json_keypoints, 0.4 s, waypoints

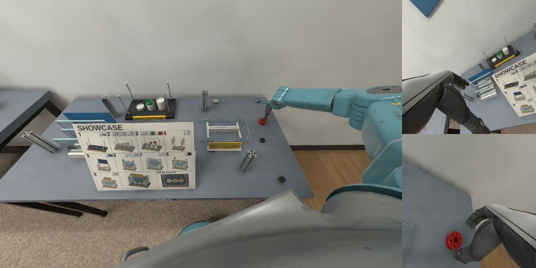R 530 -573 848, 0 0 -100, 65 -76 0, 62, tips 15 8 124, 24 85 125, 7 85 125. L 423 377 1213, 0 0 -100, -100 0 0, 96, tips 15 12 123, 21 -106 124, 4 -106 125. Base. Head -20 52. Camera 127 -26 1390, 58 -21 -79, -34 -94 0
{"right": {"points": [530.5, -573.0, 967.6, 503.8, -541.8, 847.6, 557.1, -604.2, 847.6], "thumb": [14.7, 7.7, 124.4], "index": [23.7, 84.8, 125.3], "middle": [6.7, 84.9, 125.4]}, "left": {"points": [423.7, 377.4, 1332.7, 365.5, 377.2, 1212.8, 481.5, 377.1, 1212.6], "thumb": [15.2, 12.0, 123.1], "index": [21.2, -105.7, 124.2], "middle": [4.1, -106.2, 125.3]}, "base": [0.0, 0.0, 0.000], "head": [-0.347, 0.906]}

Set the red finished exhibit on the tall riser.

{"right": {"points": [532.0, -572.0, 919.5, 505.6, -540.7, 799.4, 559.3, -603.6, 799.7], "index": [23.6, 85.0, 125.3], "middle": [6.6, 85.1, 125.5]}, "left": {"points": [423.6, 377.5, 1332.6, 365.4, 377.3, 1212.7, 481.4, 377.2, 1212.5]}}
